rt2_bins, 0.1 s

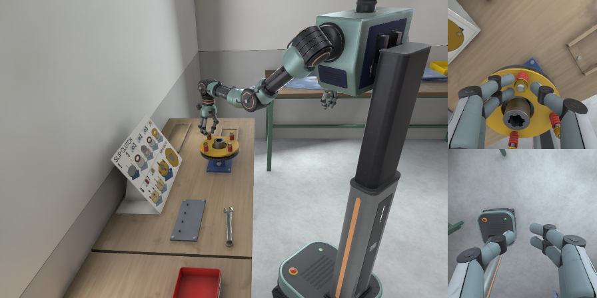R 362 -322 1040, 0 0 -100, 0 -100 0, 22, tips 0 -20 145, 12 19 146, -12 19 147. L 612 295 997, -2 6 -100, 11 -99 -6, 22, tips 0 20 145, 12 -20 147, -12 -19 146. Base. Camera -561 1053 1699, 70 -51 -50, -60 -80 -4

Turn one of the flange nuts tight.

0 128 128 128 128 128 128 211 128 128 128 128 128 128 128 128 128 128 128 128 129 128 171 210 128 128 128 128 128 128 128 128 128 128 128 128
